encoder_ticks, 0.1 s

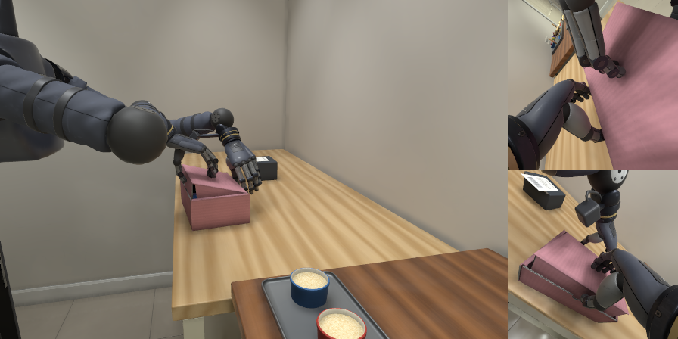R joints 71 27 -89 123 27 -91 87, 478 -17 115, 15 2 -99, 98 10 15, 59, tips 15 10 123, 21 84 125, 4 84 124, -12 89 122, -27 90 109. L joints 55 15 -53 75 67 -67 -46, 613 -2 67, 20 2 -98, -12 99 -1, 80, tips 15 0 124, 21 -95 125, 4 -94 125, -13 -95 122, -27 -94 107. Torso joints 718. Base. Camera 404 -914 357, 25 94 -25, 97 -26 0
2860,2353,1039,3445,2350,1007,3042,59,15,10,123,21,84,125,4,84,124,-12,89,122,-27,90,109,2677,2224,1449,2896,2807,1284,1529,80,15,0,124,21,-95,125,4,-94,125,-13,-95,122,-27,-94,107,718,0,0,2048

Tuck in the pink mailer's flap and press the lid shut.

2860,2349,1051,3424,2397,1012,3023,65,15,10,123,22,90,126,2,92,126,-12,89,122,-27,90,109,2678,2223,1449,2893,2808,1284,1527,80,15,0,124,21,-94,125,4,-95,125,-13,-95,122,-27,-96,107,718,0,0,2048
